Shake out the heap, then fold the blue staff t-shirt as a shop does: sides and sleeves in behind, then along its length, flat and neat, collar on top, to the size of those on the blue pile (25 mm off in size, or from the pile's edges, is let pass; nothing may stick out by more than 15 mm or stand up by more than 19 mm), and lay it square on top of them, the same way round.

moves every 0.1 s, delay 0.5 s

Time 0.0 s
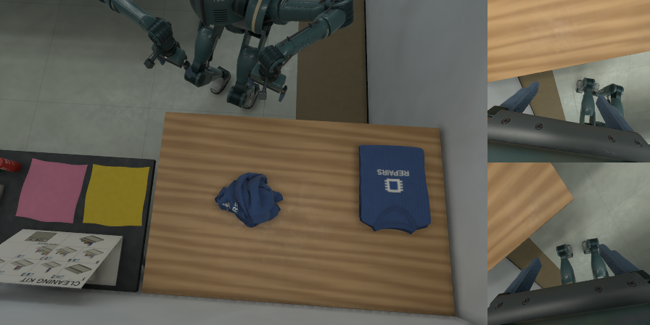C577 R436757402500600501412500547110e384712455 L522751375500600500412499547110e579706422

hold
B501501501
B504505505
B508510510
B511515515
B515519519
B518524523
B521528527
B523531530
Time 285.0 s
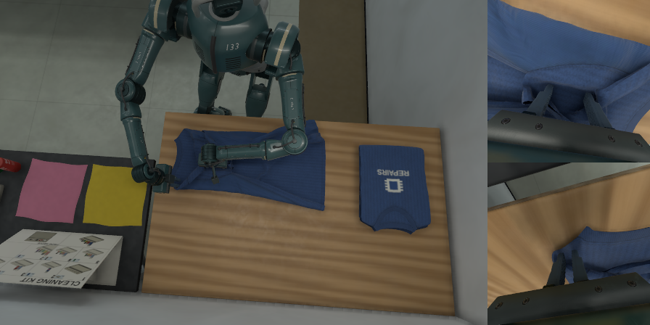C577 R430810299538592498507500600014e397748374 L470808316500600500400500507064e544739323

hold
hold
hold
L498500503
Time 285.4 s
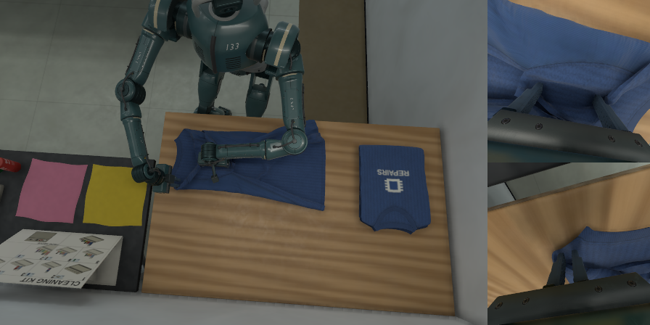C577 R430810299538592498507500600014e397748374 L470808318500600500400500507100e544740323

L497500508
L495500513
L495501517
L495501518
L496500518
L496499519501500500500
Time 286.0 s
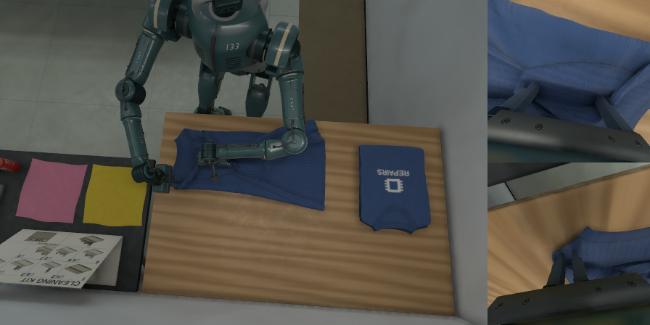C577 R430810299538592498506500600014e397748374 L470808318500600500400500507108e543740323

L496497519
L497495518
L499494517
L501491516
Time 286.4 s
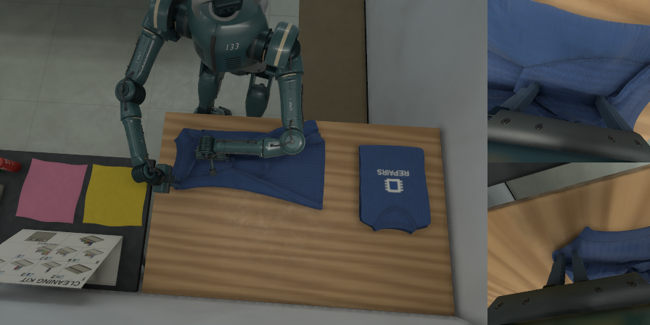C577 R430810299538592498506500600014e397748374 L468808325500600500400500507108e542740323

L502488514e501491498
L503486511
L503485509
L505484505
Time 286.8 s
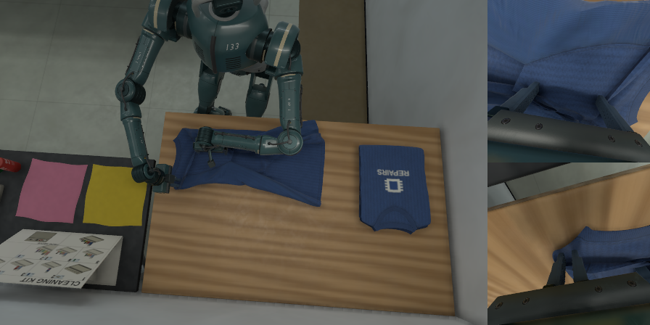C577 R430810299538592498506500600013e397748374 L466807332500600500400500507108e540741323

L507485503
L510485501
L512486501
L511488500
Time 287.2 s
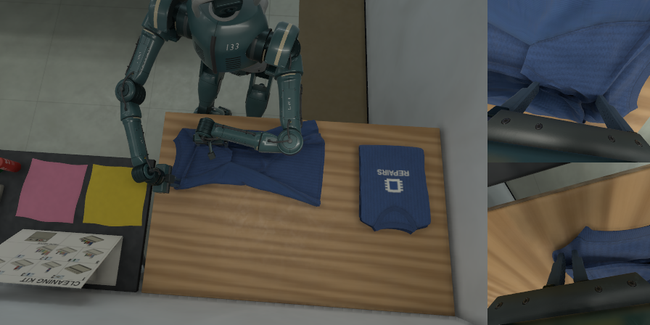C577 R430810299538592498506500600014e397748374 L467802339500600500400500507108e540738322

L508492499
L504496499
L501499500
hold
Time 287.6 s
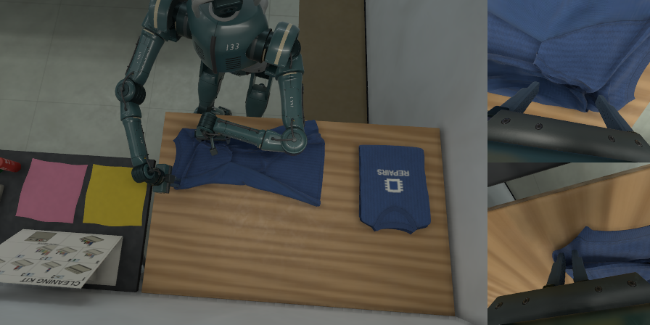C577 R430810299538592498506500600014e397748374 L470795341500600500400500507108e543735322

hold
L503501496500500500460
L506502493500500500460
L509504490500500500460
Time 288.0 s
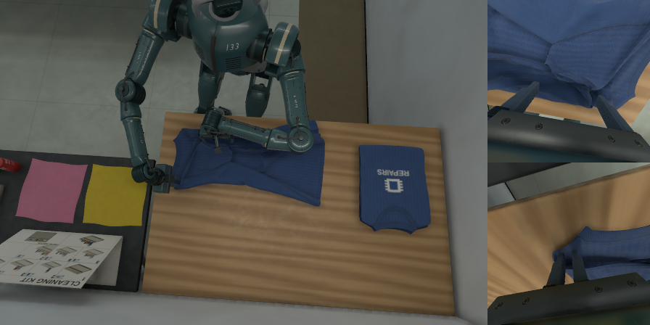C577 R430810299538592498506500600014e397748374 L474791341500600501400500507108e547733322

L511505488500500500460
L513505487500500500460
L513505487500500500463
L513505486
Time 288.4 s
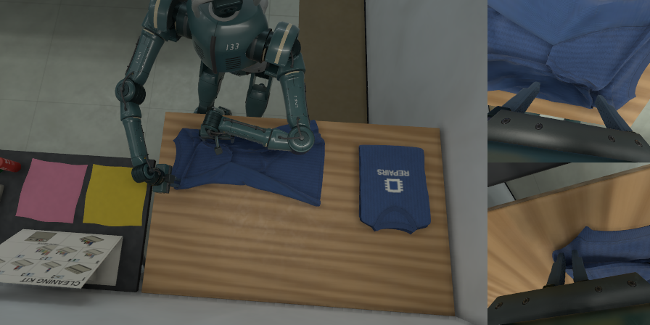C577 R430810299538592498506500600014e397748374 L475791340500600501400500507101e547733322

L512504487
L510503489
L507503492
L504502496
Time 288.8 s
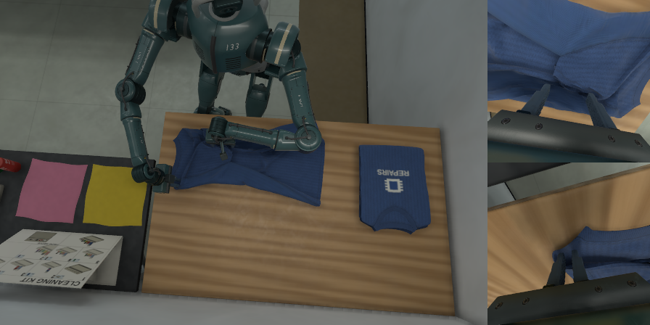C577 R430810299538592498506500600014e397748374 L480793335500600501400500507065e553733323

hold
hold
hold
hold
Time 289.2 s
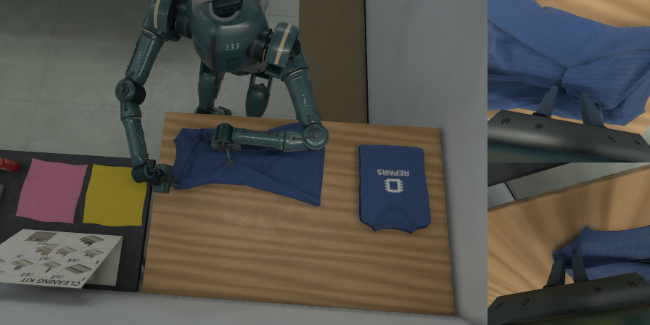C577 R430810299538592498506500600014e397748374 L484794330500600501400500507042e559734325

L501503497
L502507495
L504511494
L504514494
L503517496e501503501
L501517498
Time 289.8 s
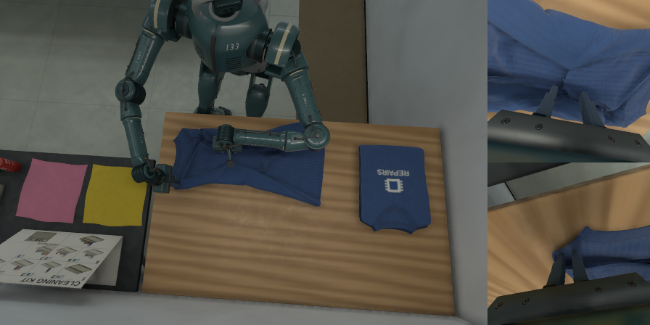C577 R430810299538592498506500600014e397748374 L485795330500600501400500507042e560734325

L500516499
L500517500
L500514500
L500510500
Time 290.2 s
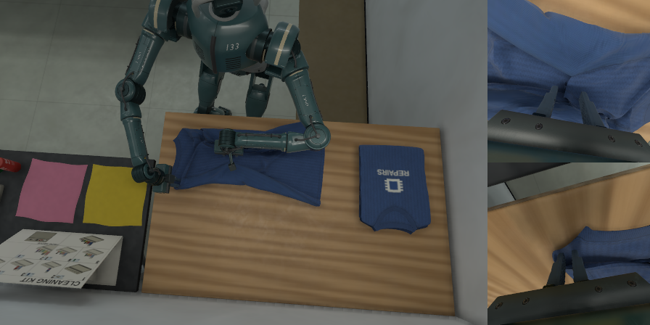C577 R430810299538592498506500600014e397748374 L487800327500600501400500507042e561736325

L500506500
hold
hold
hold
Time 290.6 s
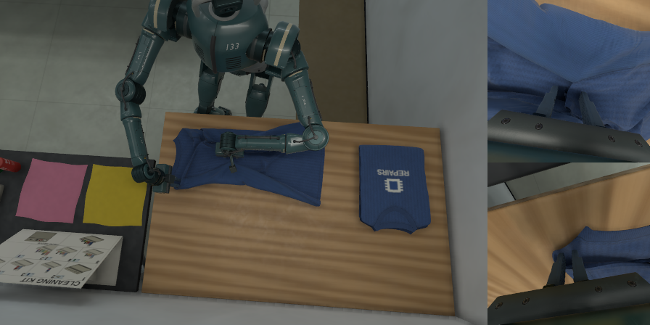C577 R430810299538592498507500600014e397747374 L487807327500600501400500507042e561738326

L499501500500500500490
L498501500500500500490
L497501500500500499490
L496501500500500499490
L497501500500500500490
L498502500500500500490
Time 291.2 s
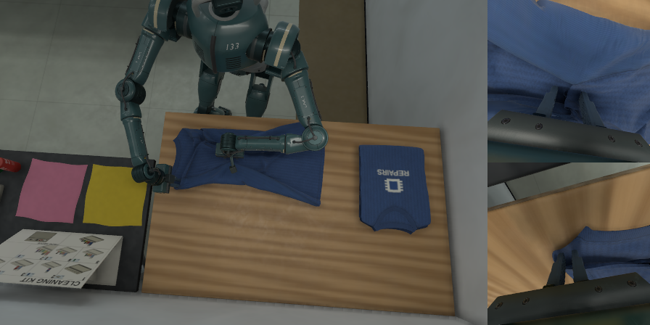C577 R430810299538592498507500600014e397747374 L487809327499600501400499507042e561739326

L499502500500500499490
L500501500500500499494
L501501500500500500495
hold
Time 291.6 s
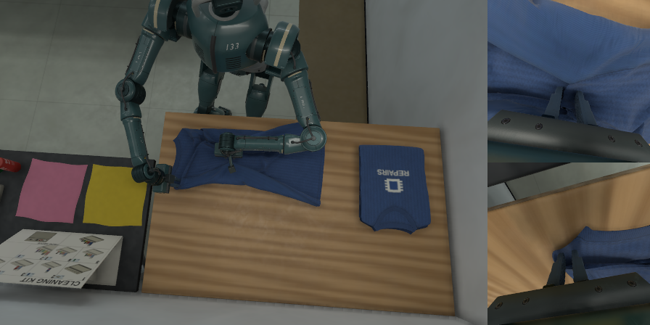C577 R430810299538592498507500600014e397747374 L485809327500600500400500507022e559740326

hold
hold
L501501500501499499490
L501500499
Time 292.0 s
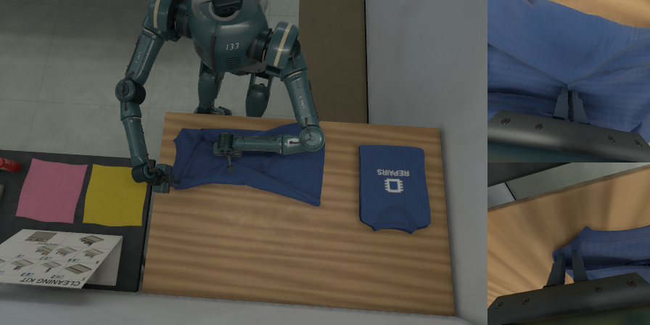C577 R430810299538592498507500600014e397747374 L484809327500600500400500507005e558740325

L501498498500500500500
L501494496
L502489494
L502487493
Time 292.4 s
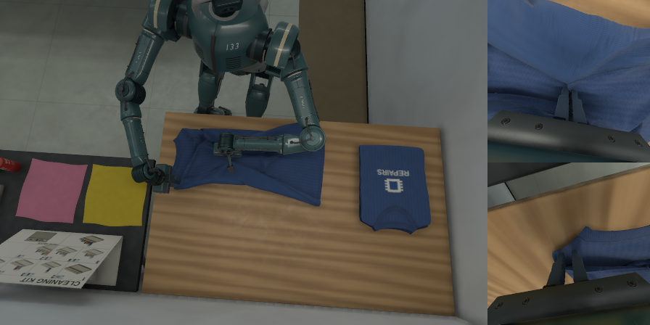C577 R430810299538592498506500600014e397747374 L485809327499600500400499507003e559740325

L501490494
L501494496
L500497498
hold
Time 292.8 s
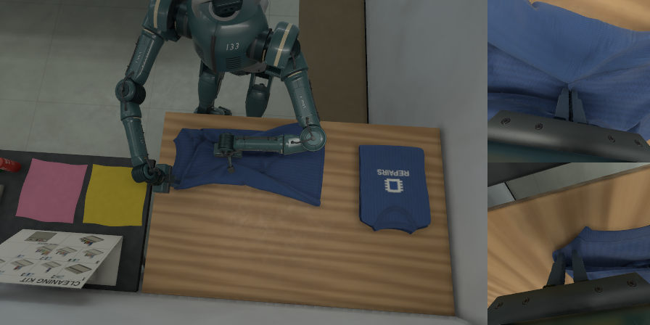C577 R430810299538592498506500600014e397748374 L485807326499600500400499507003e559739325

hold
hold
L500498497
L501496493
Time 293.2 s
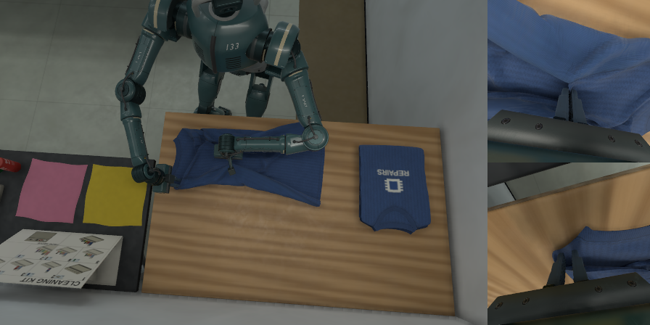C577 R430810299538592498506500600014e397747374 L486803324500600501400499507003e560737325

L501496488
L501497485
L502499484
L502501485
L501502487
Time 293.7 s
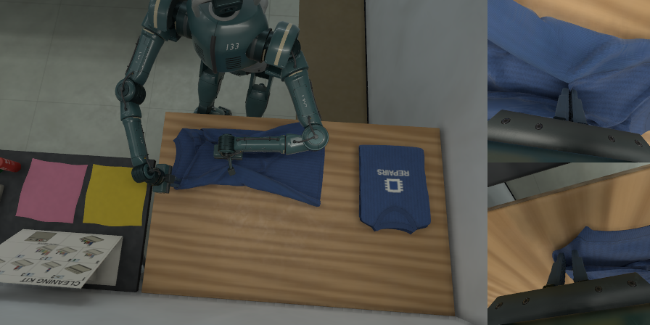C577 R430810299538592498507500600014e397747374 L485802323499600500400499507003e560737325

L500503491
L500502495
L500501498
hold
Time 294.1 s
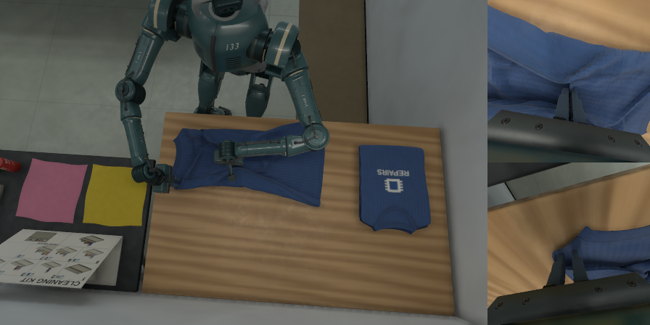C577 R430810299538592498507500600014e397747374 L486801317499600501400499507003e560736325

hold
hold
hold
L500503499
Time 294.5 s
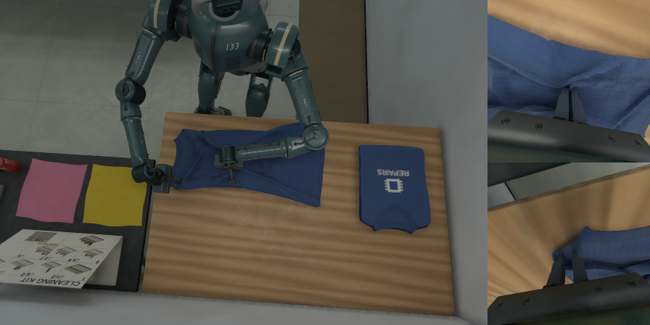C577 R430810299538592498507500600014e397747374 L486802314499600501400499507003e560736325

L499506499
L499510498
L499512498
L499510498
L499507499e497500499
L500504499
hold
